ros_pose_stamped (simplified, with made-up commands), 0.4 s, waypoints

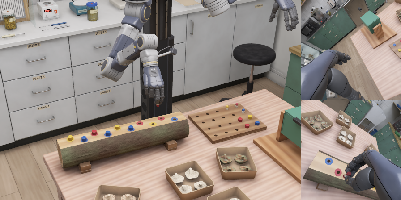R 508 -338 1046, 0 0 -100, 96 -27 0, 4, tips 15 37 124, 24 58 125, 6 54 125, -10 42 58, -21 41 52. L 458 319 1237, 0 0 -100, -100 0 0, 96, tips 15 12 123, 21 -106 124, 4 -106 125, -13 -107 122, -28 -104 102. Base. Camera 1801 -1053 1915, -76 40 -51, 47 88 -1
right_pose: {position: {x: 0.5075, y: -0.3381, z: 1.0463}, orientation: {x: -0.795, y: -0.606, z: -0.001, w: 0.001}}
right_gripper: {position: 0.0038}
right_thumb: {thumb_x: 0.0153, thumb_y: 0.0374, thumb_z: 0.1237}
right_index: {index_x: 0.0237, index_y: 0.0579, index_z: 0.1255}
right_middle: {middle_x: 0.0065, middle_y: 0.0544, middle_z: 0.1252}
right_ring: {ring_x: -0.0099, ring_y: 0.0416, ring_z: 0.0580}
right_little: {little_x: -0.0215, little_y: 0.0408, little_z: 0.0524}
left_pose: {position: {x: 0.4581, y: 0.3188, z: 1.2369}, orientation: {x: 0.707, y: -0.707, z: -0.001, w: 0.000}}
left_gripper: {position: 0.0960}
left_thumb: {thumb_x: 0.0151, thumb_y: 0.0120, thumb_z: 0.1231}
left_index: {index_x: 0.0211, index_y: -0.1056, index_z: 0.1242}
left_middle: {middle_x: 0.0040, middle_y: -0.1062, middle_z: 0.1253}
left_ring: {ring_x: -0.0125, ring_y: -0.1069, ring_z: 0.1215}
left_little: {little_x: -0.0281, little_y: -0.1044, little_z: 0.1022}
base: {forward: 0.0000, left: 0.0000, turn_left: 0.000}

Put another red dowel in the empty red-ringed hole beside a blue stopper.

right_pose: {position: {x: 0.5195, y: -0.4284, z: 1.0439}, orientation: {x: -0.818, y: -0.576, z: 0.001, w: 0.001}}
right_gripper: {position: 0.0000}
right_thumb: {thumb_x: 0.0162, thumb_y: 0.0431, thumb_z: 0.1219}
right_index: {index_x: 0.0228, index_y: 0.0534, index_z: 0.1240}
right_middle: {middle_x: 0.0064, middle_y: 0.0530, middle_z: 0.1247}
right_ring: {ring_x: -0.0104, ring_y: 0.0412, ring_z: 0.0587}
right_little: {little_x: -0.0211, little_y: 0.0408, little_z: 0.0522}
left_pose: {position: {x: 0.4581, y: 0.3185, z: 1.2368}, orientation: {x: 0.707, y: -0.707, z: -0.001, w: 0.000}}
